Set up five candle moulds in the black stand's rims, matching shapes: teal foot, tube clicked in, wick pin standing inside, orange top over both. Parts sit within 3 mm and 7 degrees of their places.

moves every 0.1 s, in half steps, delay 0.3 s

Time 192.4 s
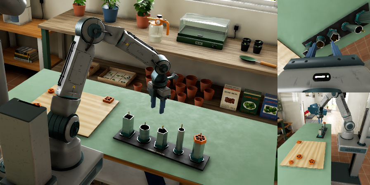C530 R530718598502600502563500422049e457615568

R405512563503496499500
R405514563503496499500e456498508
R405514565500494500500
R406514566500494500500
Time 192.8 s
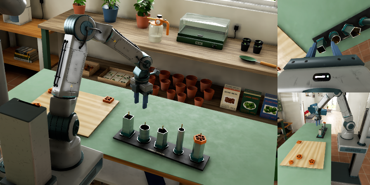C530 R511721611503600503565500424049e448614567

R406514566
R405514563503496499500
R406514566503494499500
R406514566
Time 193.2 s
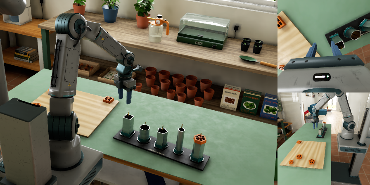C530 R491724624503600503568500427049e440614570

R407514564500494500500
R405514563502494501500
R405514563503494499500
R406512566503496499500e451526530
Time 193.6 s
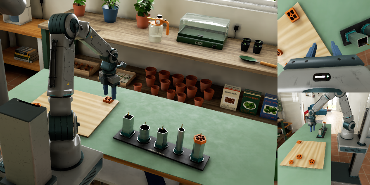C530 R472727638504600504570500429049e432617575

R406514566500496500500
R405514565502494501500
R407514564503494499500
R407514564503496499500
